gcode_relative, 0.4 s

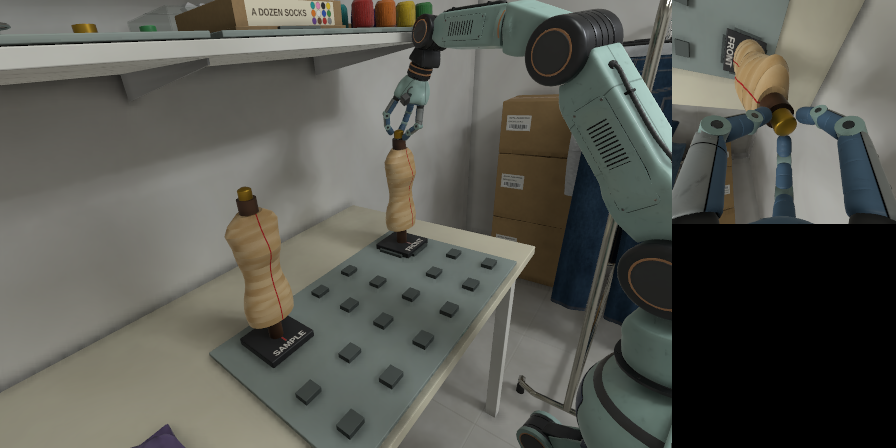R 598 -119 379, 38 6 -92, 92 -6 38, 31, tips 0 -24 147, 20 12 146, -20 12 147. Base. Camera -63 650 569, 72 -55 -41, -64 -76 -10

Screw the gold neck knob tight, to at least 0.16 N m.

G91 G1 X0.1 Y0.1 Z0.1 A-17.7 B4.3 C43.8 S31.8
